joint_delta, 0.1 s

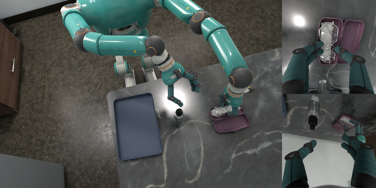R joints 147 21 -82 51 86 -62 -55, 696 190 187, 57 36 -74, -53 85 0, 66, tips 0 -42 145, 12 41 146, -12 41 146. L joints 132 52 -103 23 -66 86 0, 740 367 37, 11 1 -99, 99 2 11, 29, tips 0 24 146, 12 -22 147, -12 -22 147. Torso joints 238. Camera 980 51 893, -43 -4 -90, 21 97 -15

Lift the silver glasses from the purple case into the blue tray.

R500500500500500500500501t500500500i500500500m500500500 L496492500488499502496501t500501500i500500500m500500500
